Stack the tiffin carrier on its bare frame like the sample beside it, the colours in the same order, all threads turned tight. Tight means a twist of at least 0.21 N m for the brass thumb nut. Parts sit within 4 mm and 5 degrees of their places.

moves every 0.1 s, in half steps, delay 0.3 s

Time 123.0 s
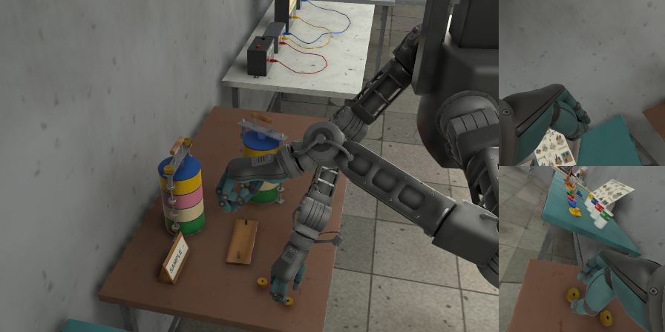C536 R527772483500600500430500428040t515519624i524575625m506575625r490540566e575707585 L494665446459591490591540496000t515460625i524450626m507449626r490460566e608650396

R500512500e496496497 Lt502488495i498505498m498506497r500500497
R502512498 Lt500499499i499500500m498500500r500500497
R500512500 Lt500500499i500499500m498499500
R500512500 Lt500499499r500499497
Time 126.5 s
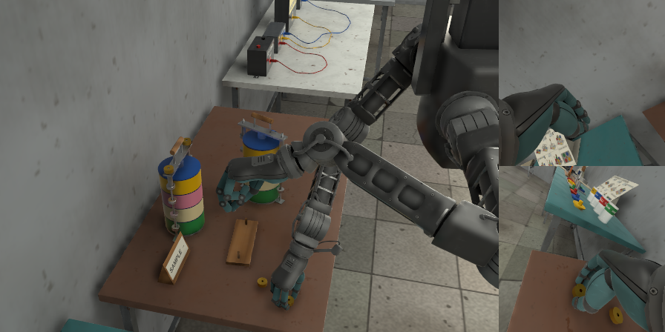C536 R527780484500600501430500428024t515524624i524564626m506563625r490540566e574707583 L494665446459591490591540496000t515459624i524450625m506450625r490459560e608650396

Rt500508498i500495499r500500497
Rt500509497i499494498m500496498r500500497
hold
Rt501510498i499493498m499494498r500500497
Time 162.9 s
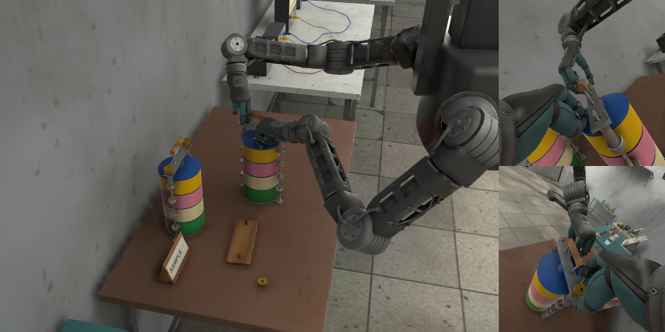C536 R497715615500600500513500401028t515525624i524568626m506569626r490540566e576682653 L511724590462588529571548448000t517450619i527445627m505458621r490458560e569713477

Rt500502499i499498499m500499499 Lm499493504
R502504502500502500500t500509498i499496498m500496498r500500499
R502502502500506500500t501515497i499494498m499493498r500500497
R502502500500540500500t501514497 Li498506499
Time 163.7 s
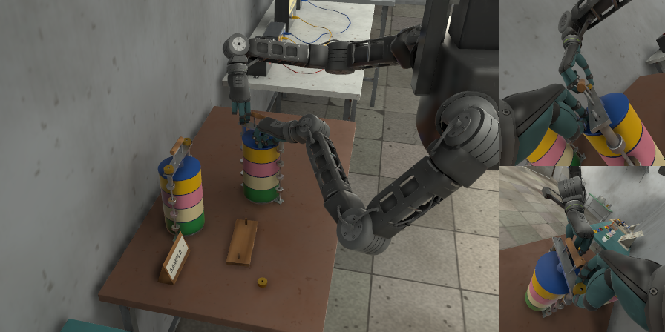C536 R497715615500600501492501400020t515529624i524562626m506565625r490540563e583684658 L511724590462588529571548448000t516454620i527444627m504456622r490458560e569713477

R500502500500606502500t501516495e546556490
R502502500500608502500r500501497e527568470 Lt499493498i496513496m500501500
R502502502500610500500 Lt501480491i493520492m499508496
R502500502500600500500 Lt503471484i491525488m499513492r500500498
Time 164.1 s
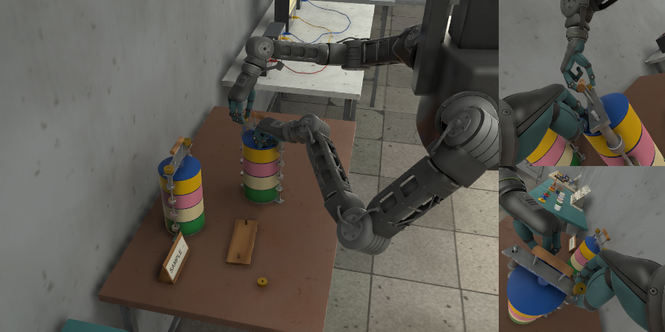C536 R497715615501600501424501435019t515529624i524562626m506565625r490541559e596689663 L511724591462588529571548448000t516454620i526444627m504455623r490458560e569712477

R502500502500562502500r500501499 Lr500499497
Li493524488m497511492
R502500502502504500500t501511497i499494498m500494498r499501499 Lm499507495r500499498
Rt501513497i499493498m500493498 Lt502478486
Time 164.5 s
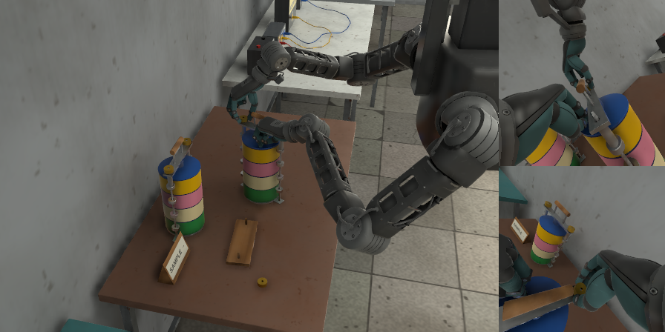C536 R497715615501600500400501496019t515529624i524562625m506564625r490541557e596696658 L511724591462588529571548448000t518450619i525445627m507456622r490458560e569713477

Rt501515496i499492498 Lt503478486r500500499
R502500502500498500500t500511497i499494498m499494498 Lt502482489i493522490m499504497r500499498
R502502502500492498500t500503499i499499499m500498499 Lt501490494i495518493m499500500r500499498
R502502502500478498500t500499500i500502500m500502500 Lt499497498i496514495m499497501r500499498
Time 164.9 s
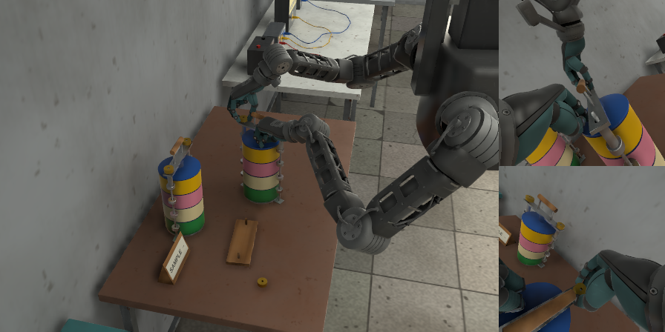C536 R497715615500600501400500507020t516529624i524562625m507564625r489543556e596697657 L511724591462588529571548449000t517446618i525445627m505460619r490457557e569713477

R504502501500442498500t500497500i500504500m500504500 Lt498506502i496509497m500493503r500499498
R504502501500408498500m500504500 Lt499515506i496505499m501491505
R504500501498392500500m500502500 Lt499513505r500501502
R502500498498390502500e476450520 Lr500502504
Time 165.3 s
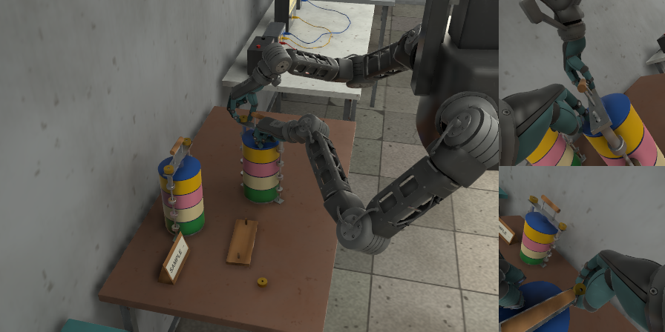C536 R497715615501600501400501495023t517527624i524563625m507565625r489543556e597695659 L511724591462588529571548449000t515443617i527445627m504459620r490456554e569713477

R500500498498392500500e458452507 Lt497511504i498507498r500502505
R500498502498394500500i500502500r501499502
R500500498498390500500r501499505 Li498507498r500501502
R503500496498386500500t499500500r501498506 Lt497510503
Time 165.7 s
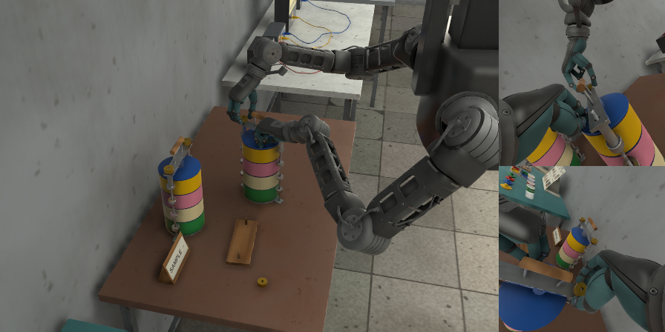C536 R497716615501600502431502428027t516525624i524566625m506568625r489543556e592687662 L512724590462588529571548448000t517447618i527443628m505457621r490458557e569713477

R502498498498412500500r500499506 Lr500500501
R502498498500458500500r500499505
R504502501
hold
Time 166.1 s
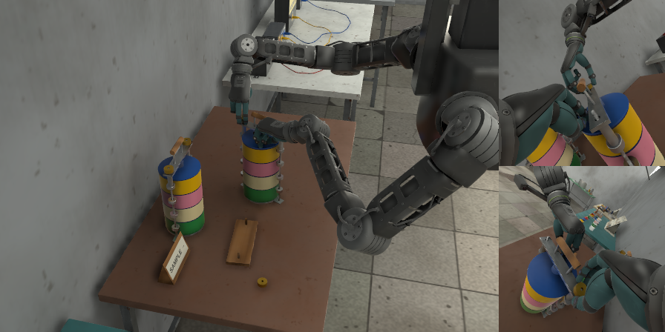C536 R497715615500600500503500400028t516525624i524568625m506568625r490541561e577683653 L511724590462588529571548449000t517451619i527443627m505456622r490459559e569713477

Rt500501500i499499500m500499500r500500501
Rt500505500i499495500m500495500 Li497508498m500496502
R500500502
R500500502498502498500t499500500i500495500m500495500
Rt500498500m500499500 L501532496
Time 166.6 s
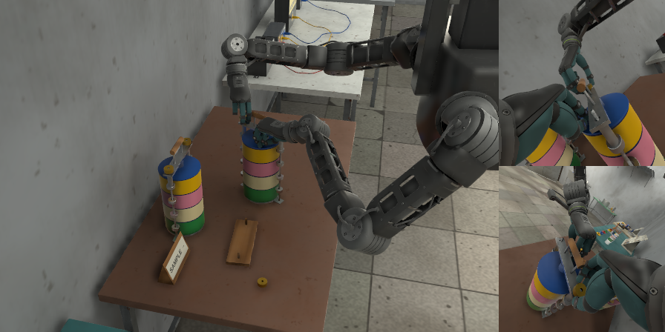C536 R497715615500600501513501401027t515525624i524568625m506567625r490540566e576683652 L511724591462588529571548448000t517453620i527443627m505455622r490459560e569713477

R502502500500502500500t500507498i500497499m500496498
Rt501515496i499494498m499494497r500500497
R502502502500532500500t501519495i499492497m499492496 Lt498497499i496512496m499499500r500500501
R502502502500580500500t501517495r500500497 Lt500484492i494519492m499506496
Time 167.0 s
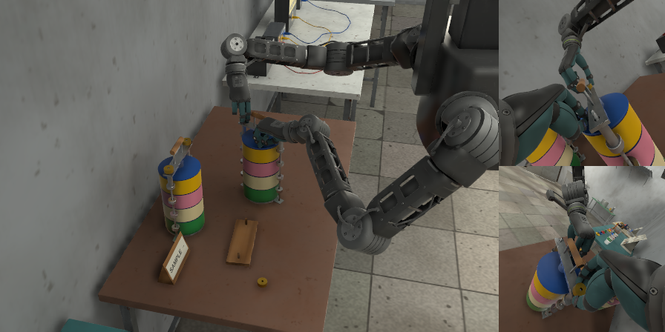C536 R497715615501600500512500401023t515526625i524563626m507564626r490540566e576683652 L511724591462588529571548448000t517453620i526444627m505454622r490459560e569713477

R502502502502608500500m500491497r500500497 Lt503472484i492526488m499512492r500500499
R502500500500612500500t501515496 Li491525488m500511493r500499497
R502500500500610502500i498491497r500500497e567524526 Lt503484491m499506497
R502500500500610502500e549558488 Lm499505497r500499497
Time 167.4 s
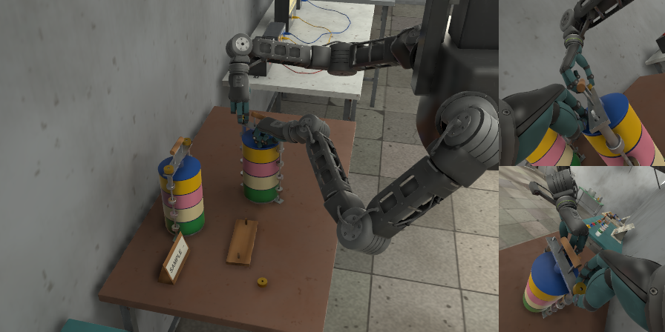C536 R497715616501600501486501401019t515529624i524563625m506564625r490540563e582685656 L511724591462588529571548448000t516450618i527444627m503455621r490459561e569713477

R500500500500612502500r500501497e531564471 L503534494t502485491
R502500502500614500500 L503532494
R502500502502604500500 Lt501490494i492522490m499503498r500499498
R500500502502564502500t500516495r500501498 Lt500497498i494517492m499499500r500499498
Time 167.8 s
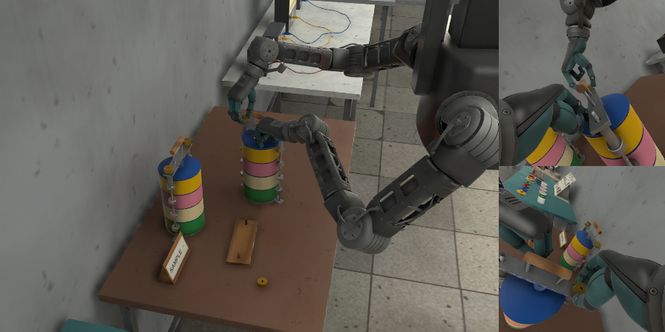C536 R497715616501600501413501450019t516529624i524563625m507564625r490540559e597695659 L511724591462588529571548449000t518440615i527445627m505461618r490457557e569712477

Lt498505503i496513494m499496502r500499498
Lt498513506i496509495m499493503r500499498
R501500504500500500500 Lt498518508i496505497m500491505
Lr500501502
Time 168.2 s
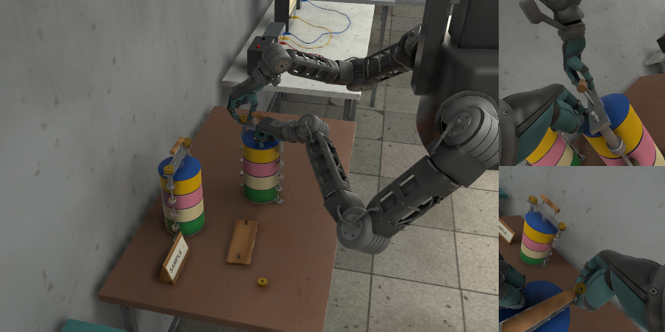C536 R497715616501600500400501506019t516529624i524562625m507563625r490542557e596699655 L511724591462588529571548449000t517439615i527444627m505460619r490456555e569712477

R502502500 Lm501495503r500502504
Lr500502505
Ri499493498r499501500
Lm500497501r500500502
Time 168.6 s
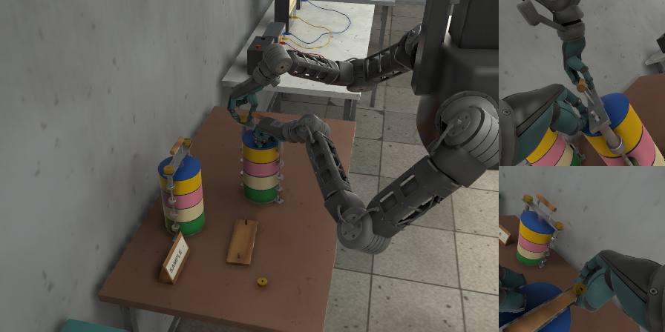C536 R497715616500600500400500508019t516528624i524562625m507563625r490542556e596699655 L511724591462588529571548449000t516451621i527443626m505453622r490457555e569712477

R502502500500500500500 Lr500500502
Li497508497
hold
hold
R502500500500494500500t501515495i499494498m499493497 Lm500497502
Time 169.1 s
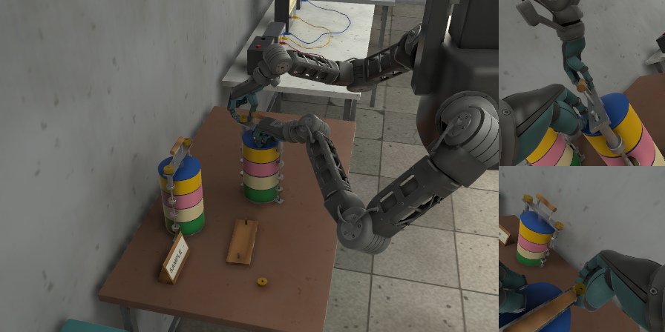C536 R497715615500600500400500508019t515528624i524562625m507563625r489543556e596699655 L511724591462588529571548448000t517451621i527443626m505453622r490458560e569712477

R502500502500480498500t500507498i499497499m500497499 Lt500494497i495515495m499503498
R502502502500446498500t500499500i500501500m500501500 Lt502480489i493522492m499510494r500500499
R502502502500410500500t499497500i500502500m500503500 Lt503474483i491525490m499513492r500500498
R504500503500392500500t499497500i500503500m500504500 L501532494i494525489r500499497
R502500500498388500500 Li498527487m499507496
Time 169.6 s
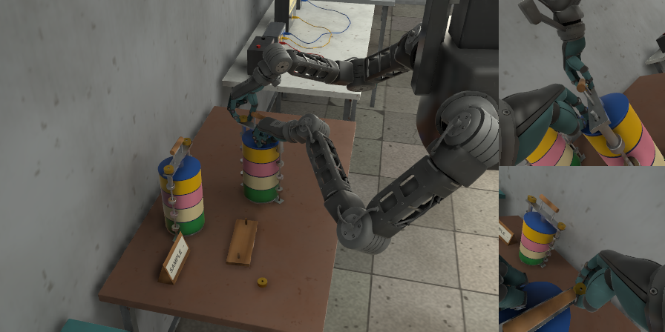C536 R497715616501600501400501497020t516528624i524563625m506563625r489543556e597697657 L511724591462588529571548448000t517449620i527444626m504454622r490458560e569712477

R502500498498386500500t500499500 Li494525488r500499498
R504502499498384500500 Lt504476485
R504502499498382500500 Lm499507496r500500499
R505500497498386500500m500501500r500499502 Lt503479486i493521490m499506497r500499499
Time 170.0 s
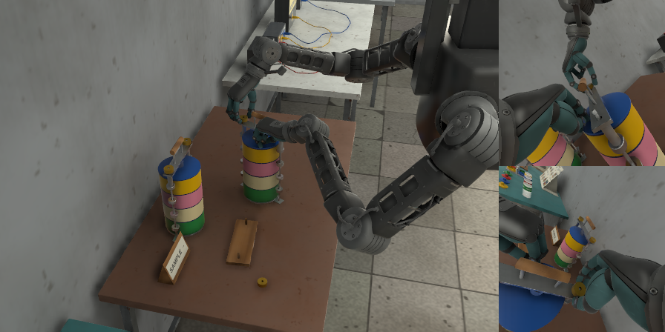C536 R497715616501600501430502428027t515525624i524567625m506567625r489543556e592691659 L511724590461588528571548449000t516447619i524446626m505459619r490457557e569712477

R504500499500422500500 Lt502486491i494517493m499503499r500499498
R504500499500466500500i500501500r500499502 Lt500494496i496512495m499499501r500499498
Rr501499505 Lt498502499i498508497m499495503r500499498
Rr501499505 Lt497509502i499504499m499491505r500499498
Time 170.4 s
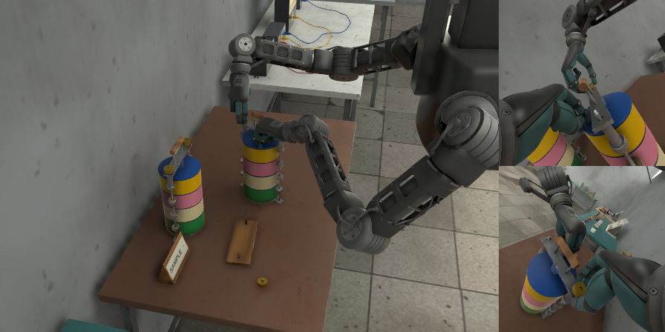C536 R497715616501600500505500400028t515525624i524566625m506568625r489542557e577686651 L511724590461588528571548449000t516446619i525447626m505459619r490457556e569712477

Rt500501500i500501500r500499505 Lt498511503m500491505r500500501
Rr500499504 Li499503499r500502503
R504504503 Lr500502504
Li499504499m499492505r500502504
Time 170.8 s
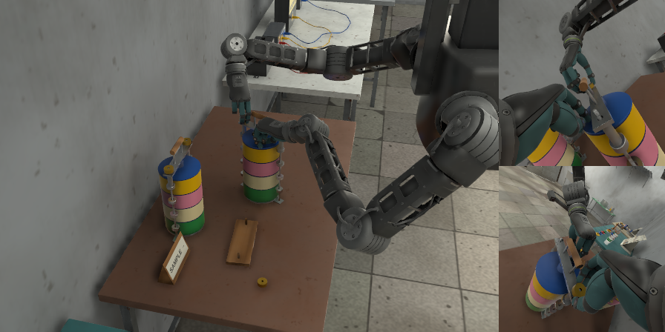C536 R497715615501600500512500401028t515525624i524567625m506568625r490541562e576685650 L511724590462588528571548449000t516449619i526447626m505459619r490456554e569712477

R506502503 Lm499492505r500501503
Li499503499
Lr500500501
Lt497506502
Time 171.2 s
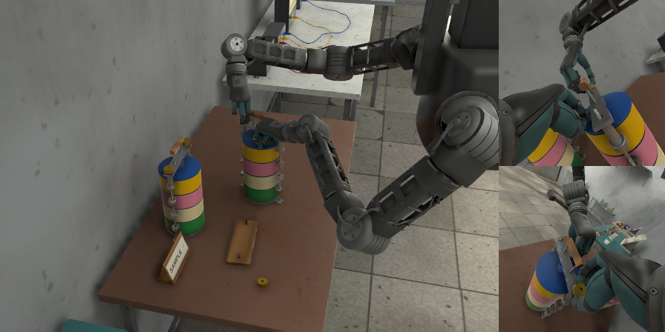C536 R497715616501600500512500401028t515525624i524568625m506568625r490540565e576686650 L511724590462588528571548449000t517451619i526446627m505459620r490458558e569712477

Rt500504500i500496500m500495500r500500501
R504502501502500500500
R504502503502502500500t500504500i500496500m500495500 Li499504499
Rt499499500i500496500m500500499
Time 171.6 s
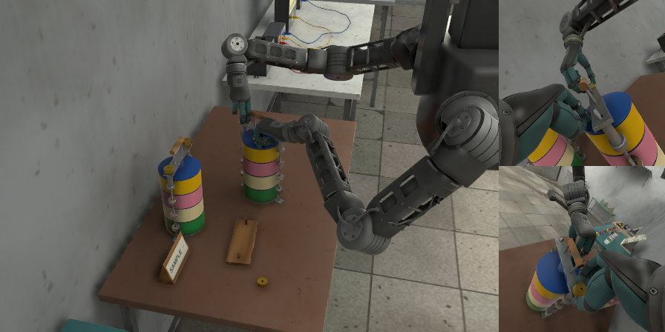C536 R497715616501600500512500401028t515525624i524568625m506568625r490540565e576686650 L511724590462588528571548449000t516452620i526446627m504456622r490459560e569712477

R502502502500502500500i500496500m500500499
R502502502500502500500t500505499i499499500m500496499r500500499
R504502503500520500500t501512497i499496498m500493498r500500497
R504502503500564500500t501517495i498493497m499490497
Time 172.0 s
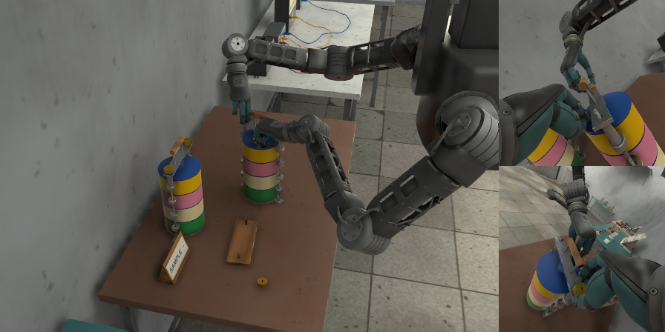C536 R497715616500600501511501401023t515527624i524564625m506566625r490540566e576686651 L511724590462588528571548449000t516453620i526446627m504455622r490459560e569712477

R504502503500600500500t501516495i499492497r500500497 Li499504499
R504502503500614500500r500500497e580530540
R502502502500614502500m500490496r500500497e571534523
R502500502500612502500r500500497e554540503
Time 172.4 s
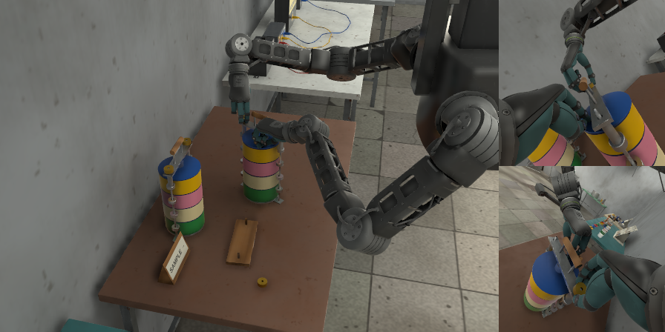C536 R497715616501600501480501402019t515530624i524563625m506565625r490540563e585689656 L511724590462588528571548449000t516453620i526446627m504455622r490459560e569712477

R502500502500610500500i498493498r500501497 Lt498505501i499505498
R502500502500612500500e515532482
R501500504500608502500 Li498506498m499495502
R501500504500572502500r500501498
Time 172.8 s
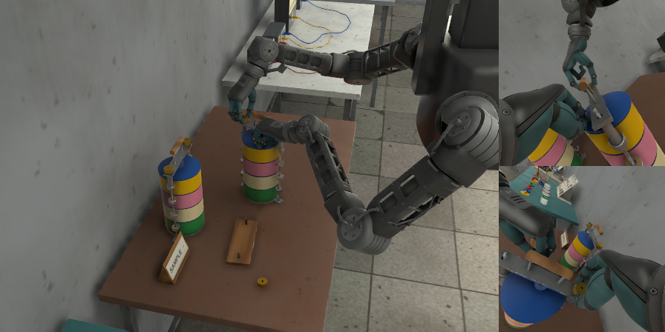C536 R497715616501600501415501448019t515530624i524563625m506564625r490540560e597697658 L511724590462588528571548449000t516453620i526446627m504455622r490459560e569713477

R501500504502530500500 Lm500498501
Lt500491497i496512496m500505498r500500501
Rr500501499 Lt502477489i494519492m500512493r499500500
R504502501500500500500 Lt504470483i492523489m499516490r500499498
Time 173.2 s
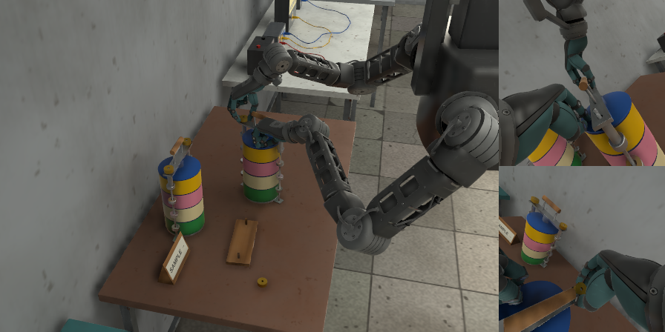C536 R497715616500600500400500507019t515529624i524563625m506564625r490542557e596701654 L511724590462588528571548449000t515456620i526445627m504450624r490459560e569713477

Li495523488m498515490
Li497524488m496514491r500499497
Lt502473484
Rt500514496i499494498m500492497 Li494523489r500499498
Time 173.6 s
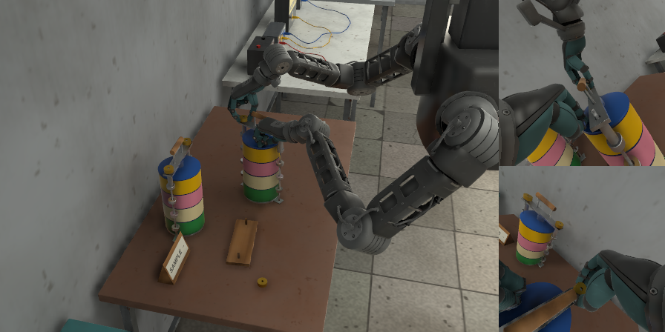C536 R497715616500600501400500508019t515529624i524563625m506564625r490543556e596701653 L511724590462588528571548448000t517452620i522446627m508453623r490458559e569712477

R502500502500496500500t500506499i500497500m500496499 Lt503474485m498514491
R501500504500490500500t500499500i500501500m500501500 Lt502477486i494521490m497513492r500499498
Rt500498500i500503500m500503500 Lt501484491i496517493m498509495r500499498
Rt499498500 Lt500493495i497513495m499503499r500499498
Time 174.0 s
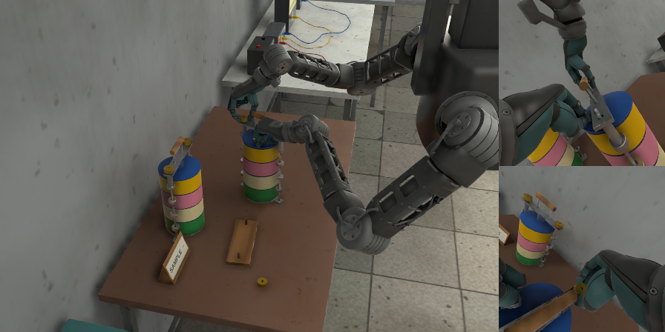C536 R497715616500600501400500507020t515529624i524563625m506564625r490543556e596701654 L511724590461588528571548449000t517449620i524446627m506453623r490457556e569712477

Lt497501499i498509498m498498502r500499498
Lt495509502i497503499m498494503
Rt499501499 Lr500501501
Lr500502504
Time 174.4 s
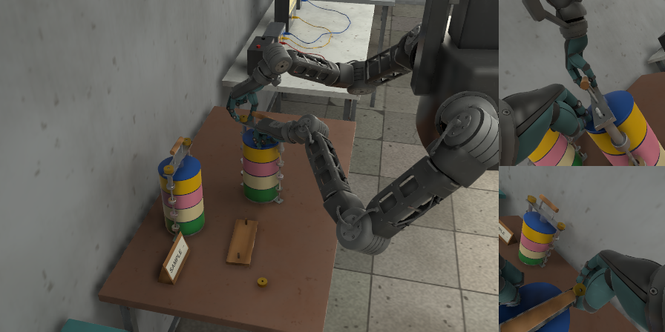C536 R497715616500600501400500504026t516525624i524566625m506567625r490543556e597701654 L511724590461588528571548449000t517450619i526446627m505457622r490456554e569712477

R504502501500498500500 Lr500502505
R504500501500492500500t500501500 Lr500501504
R504500499500468498500 Li499504499
R504502499500428498500 Lr500500502
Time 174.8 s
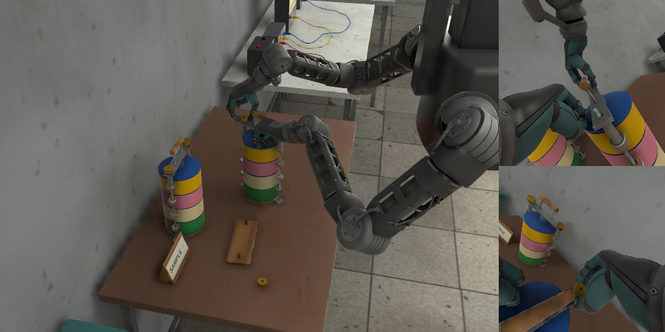C536 R497715616500600501400500503026t515526624i524566625m506567625r490543556e597701654 L511724590462588528571548449000t516453620i526446627m505454623r490458557e569713477

R504502503500400498500 Lm500497502
R502500502498392500500
R502500500498390500500 Li499505498
R504500499498388500500m500501500r500499502e441482478
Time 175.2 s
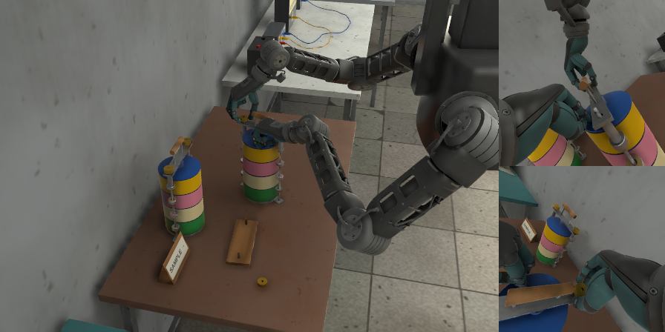C536 R497715616501600501409501459025t515526624i524566625m506567625r490543556e597696658 L511724590462588528571548449000t516453620i526446627m505454623r490458560e569713477

R502500500500386500500 Lt498505501
R502502498500386500500 Li498505499
R504500499500402500500
R504500499500444500500
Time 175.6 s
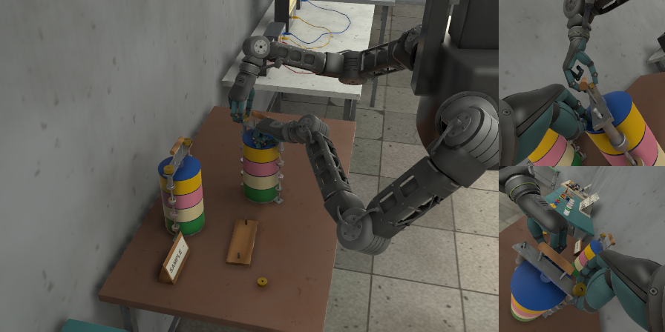C536 R497715616501600501467501406026t515526624i524566625m507568625r490542557e586692655 L511724590461588528571548449000t516454620i526446626m505453624r490458560e569713477

Lt498499501i498507498m500499500r500501500
R504502501 Lt501485495i496514495m500507496
Lt503473486i494521490m499513491r500500499
Rt499502500 Lt504471483i493522489m499515490r500499498
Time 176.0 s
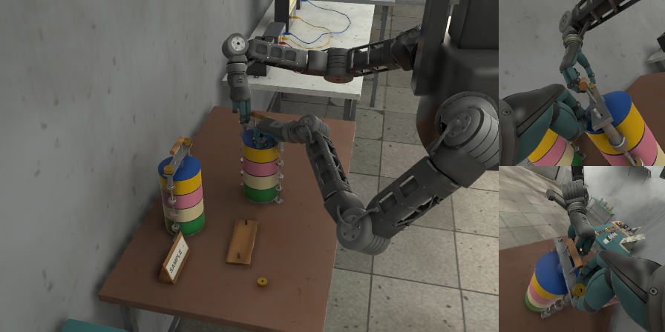C536 R497715616500600500512500401027t516525624i524566625m507568625r490542558e576687649 L511724590462588528571548449000t516455620i525447627m505452624r490458560e569713477

Lr500499497
Rt499502500 Lt503474484m498513491
R502502498t499503499 Lr500499498
Lt503474485r500499498
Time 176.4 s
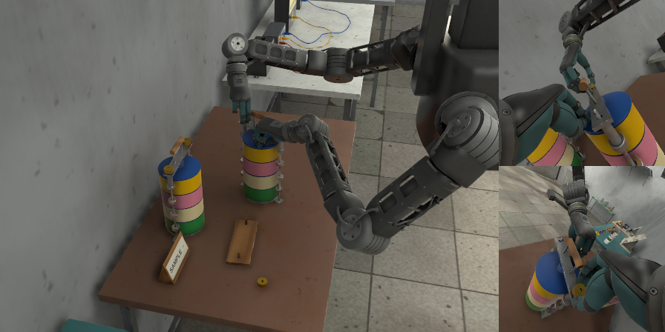C536 R497715616500600501511500401027t515525624i524566625m507568625r490542558e576687649 L511724590461588528571548449000t517450620i525447626m506455623r490458558e569713477

Lt503476485m499509494
R504502499 Lt503479486i493521490m499506497
Rt499500500i500498500m500496500r500498507 Lt502486491i494516493m499502499r500499498
R506504501t500499500i500496500m500495500r500498508 Lt500494495i496513495m499498501
